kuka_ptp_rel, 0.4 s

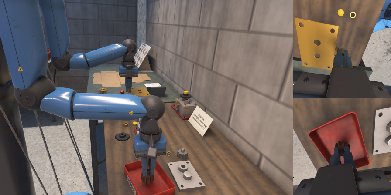R joints 9 -5 94 0 -89 -100, 398 -269 58, 0 0 -100, 100 0 0, 13. L joints 4 -4 113 0 -109 -94, 401 236 166, 0 0 -100, -100 0 0, 4. Torso joints 823. Base. Camera 257 -781 517, 22 91 -36, 97 -22 4

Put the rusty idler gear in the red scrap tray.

R: PTP_REL {A1 0.06, A2 0.52, A3 -3.31, A4 0.01, A5 2.61, A6 -0.07}
R: GRIP(28.2)
L: PTP_REL {A1 -0.08, A2 0.07, A3 -0.09, A4 -0.03, A5 -0.01, A6 0.07}
L: GRIP(0.0)
